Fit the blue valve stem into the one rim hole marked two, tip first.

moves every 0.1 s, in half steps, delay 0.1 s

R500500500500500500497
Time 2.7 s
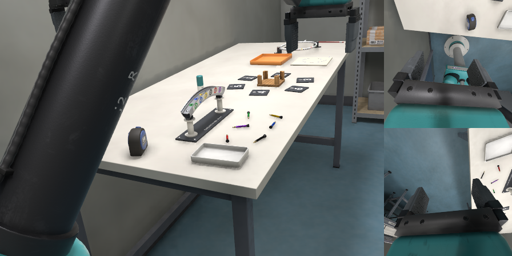C521 R558535421500600500416500555094 L424519489500600500583500445094

R501506506502490499500
R501518518505474497493
R501532531506460494500
R502540545510448492494
R501548556510438490500
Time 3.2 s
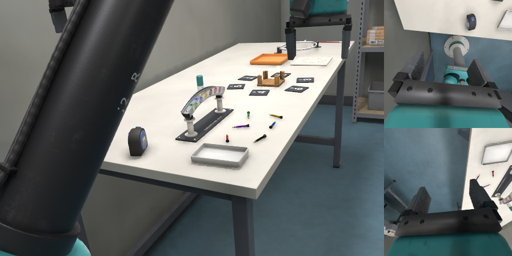C521 R558541427503600506404501528078 L424519489500600500583500445094

R501552561511432487493
R503556567510428485500
R504554569508428482493
R500556575507428480500
R501554577506428478493
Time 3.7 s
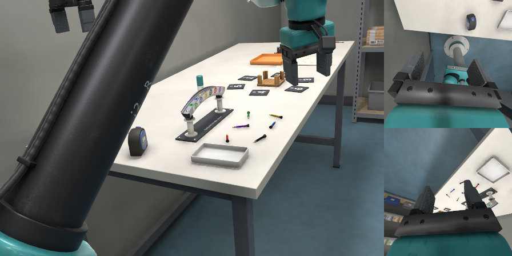C521 R558554444509598517406514469064 L424519489500600500583500445094

R500554580507428476500
R498554579507430476493
R498552579504432475500
R498550579502430471493
R495548578503430469500
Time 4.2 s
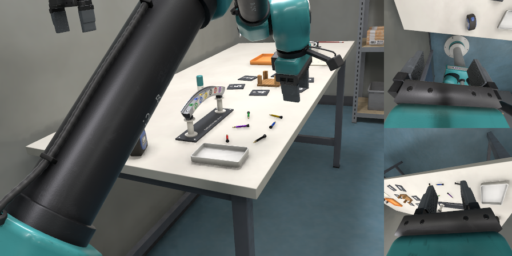C521 R558569465515594530451533419046 L424519489500600501583500445094

R496546575502434467495
R494546572501434465500
R491544571500434463500
R489542568498436462500
R489540563497436461500
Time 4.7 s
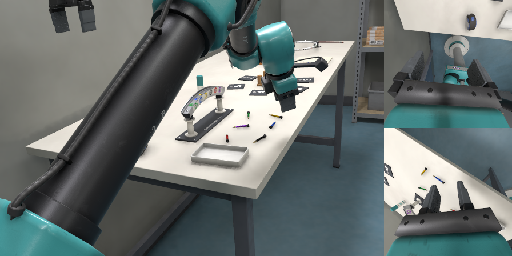C521 R555583487522588543528536411038 L424519489500600500583500445094

R489536559497438458500
R489534554497440458500
R487532546496442459500
R489528538497448461500
R490520528497458465500
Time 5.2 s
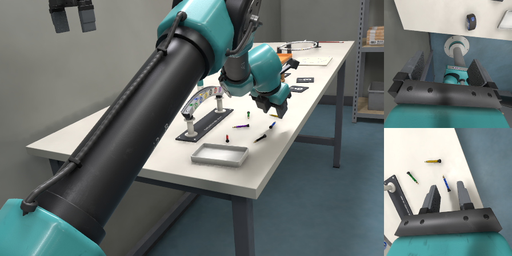C521 R552592499527580553577515438038 L424519488500600500583500445094

R494514517497470474500
R496508509499482485500
hold
R501500502
hold
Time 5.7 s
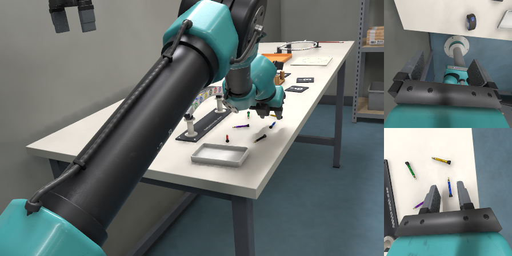C521 R550594503529577557589500455038 L424519489500600500583500445094

R500500500500500500495
R500504500
R499514498500500500492
R500522496
R501522497500500500497
R500520500
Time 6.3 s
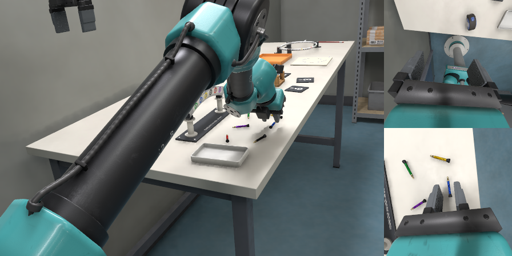C521 R550597502529577557589500455027 L424519489500600500583500445094

R500518500
R502514499
R502510499
hold
hold
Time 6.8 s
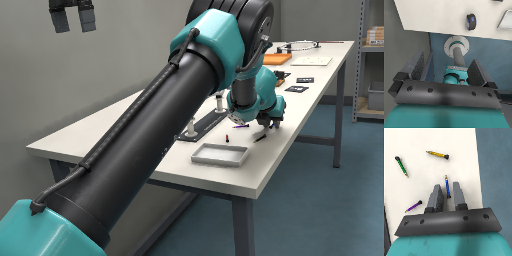C521 R550602502529577557589500455023 L424519489500600500583500445094

R500502500500500500476
hold
R500502500
hold
hold
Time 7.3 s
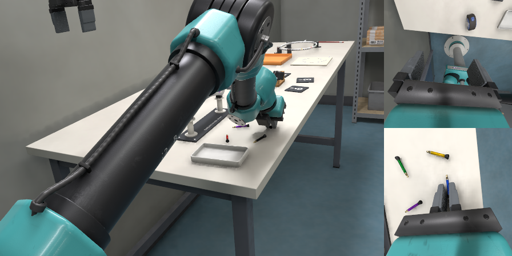C521 R550602502529577557589500455008 L424519489500600500583500445094

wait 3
R497482499502502504500
R496460500503504510500
R491452500503508519500
R484456500505512525500
R479456500506514527500
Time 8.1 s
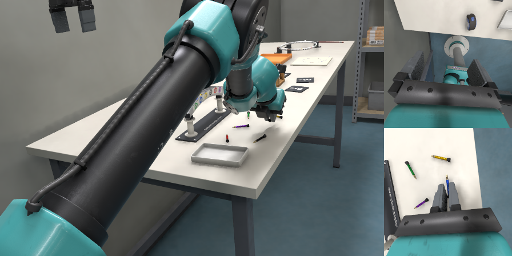C521 R549595502525578558587508452008 L424519489500600500583500445094

R473456501504516532500
R464452501503518535500
R458452503502518538500
R446448502503520542500
R436446503501524547500
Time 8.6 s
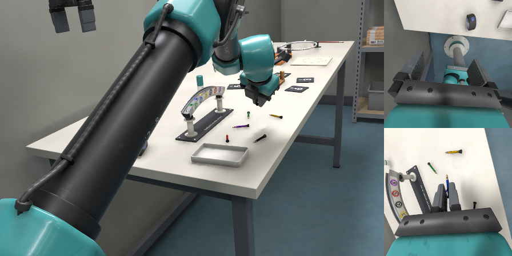C521 R541582502510580559571535440008 L424519488500600500583500445094

R428446506498526551500
R427454504494526551500
R424458503493526550500
R422462504491526550500
R425470505489524550500
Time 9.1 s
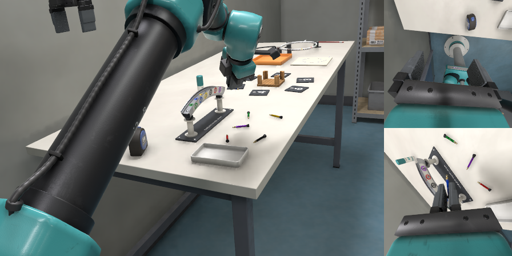C521 R522569503486581557532558425008 L424519488500600500583500445094

R430478506487524551500
R435486506484526550500
R441490505480524547500
R451496506478522547500
R463504507478522547500
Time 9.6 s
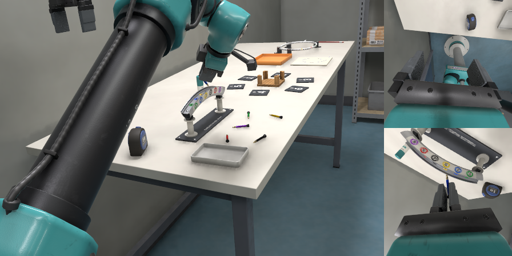C521 R501562505460576551482548414008 L424519489500600500583500445094

R474512507477520542500
R487512505479518537500
R493514504481514528500
R499510503487508518500
R501506502494504510500
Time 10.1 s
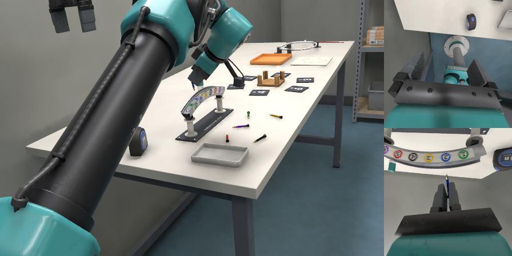C521 R496565506444569546456522413008 L424519488500600500583500445094

hold
hold
hold
R500502500
R502506499499500498500
R504508500
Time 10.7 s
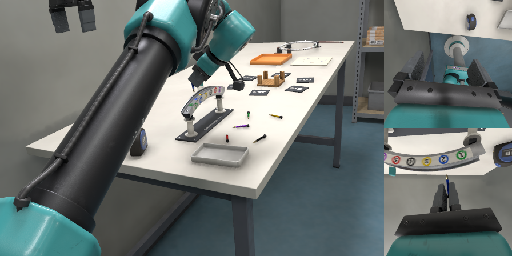C521 R496566506442568545454518413008 L424519489500600500583500445094

R504508500
R503510501
R503510501
R503510501499502498500
R501508502
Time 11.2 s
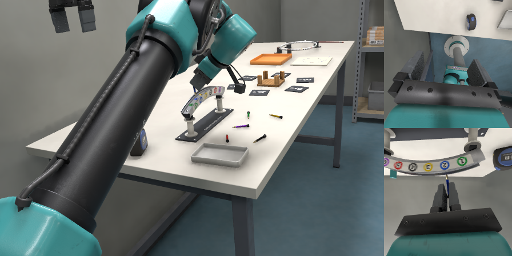C521 R497568506443569545454518413008 L424519488500600500583500445094

R501508502500500500500
R501510502
R501510502
R501510502
R503510501499500498500
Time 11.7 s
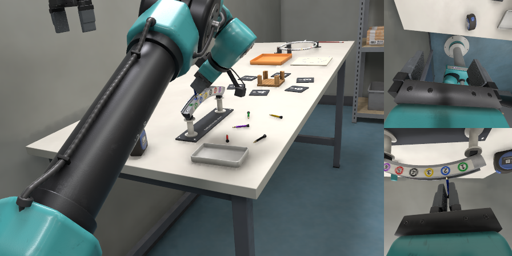C521 R497571507443569545453518413008 L424519489500600500583500445094

R501506502494502489500
R500504500489504481500
R502502499488506479500
R504504500490504482500
R504506498491504484500
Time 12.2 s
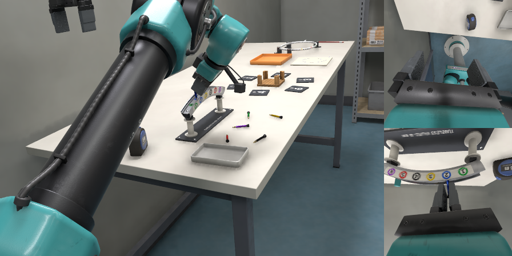C521 R498572507454579541453518413008 L424519488500600500583500445094

R505510497493502488500
R504508500
R501508502499500498500
R501506502
R500506500500500500510
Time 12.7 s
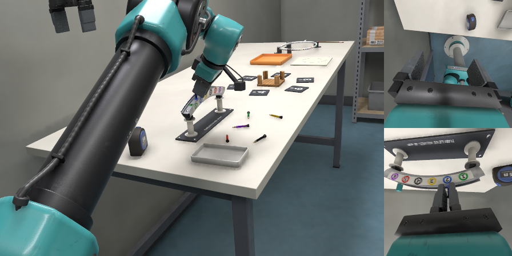C521 R499575507460583539454518413008 L424519488500600500583500445094

R500504500500500500508
hold
hold
hold
hold
R499492498500500500494
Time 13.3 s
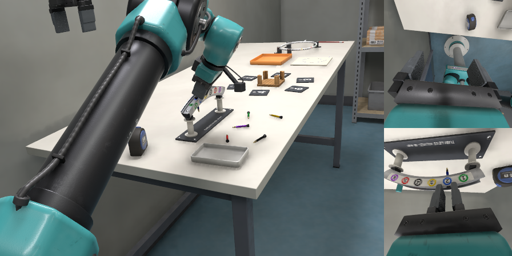C521 R499575507460583539454518413016 L424519489500600500583500445094

R497484499500500500484
R490484503
R482492508
R475500513
R476506515
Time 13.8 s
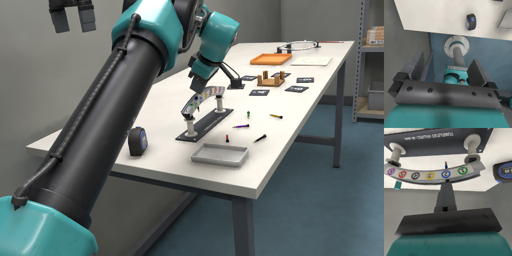C521 R495572508460583539454518413000 L424519488500600500583500445094

R483512511
R494514506
R497512504
R501508502
R500506500
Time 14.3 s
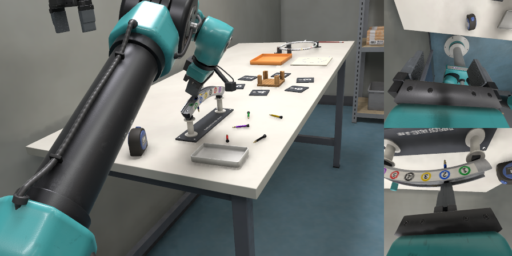C521 R493575510460583539454518413000 L424519488500600500583500445094

R500508500
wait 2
R500496500
R500484496500500500540
R503468489500500500540
R510458481500500500540
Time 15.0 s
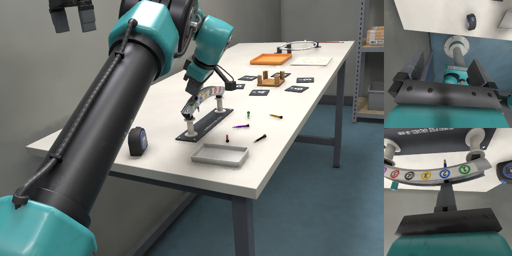C521 R493573509460583539453518413004 L424519488500600500583500445094

R523452467500500500540
R535446456500500500540
R539448451500500500540
R536450453500500500540
R528462464500500500540
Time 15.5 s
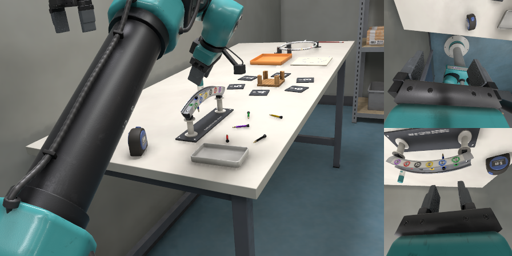C521 R501559499460583539453519414049 L424519488500600500583500445094

R519474476498500501540
R509488488
R503496496500500500500
hold
hold
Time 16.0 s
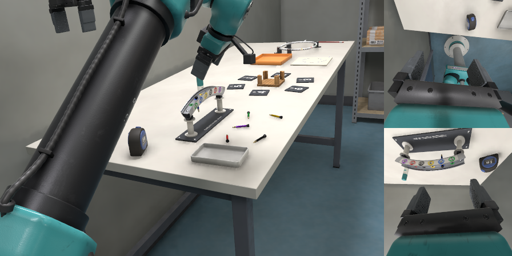C521 R504554494460583539453518413090 L424519489500600500583500445094

hold
hold
hold
hold
hold
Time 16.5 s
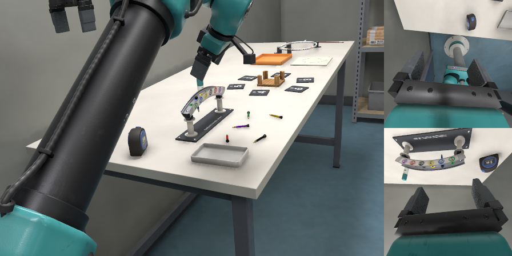C521 R504554494460583539453518413094 L424519488500600500583500445094

hold
hold
hold
hold
hold
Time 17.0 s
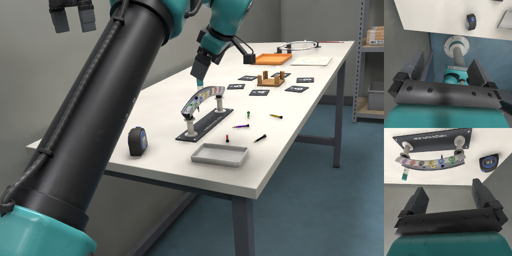C521 R504554494460583539453518413094 L424519488500600500583500445094

done
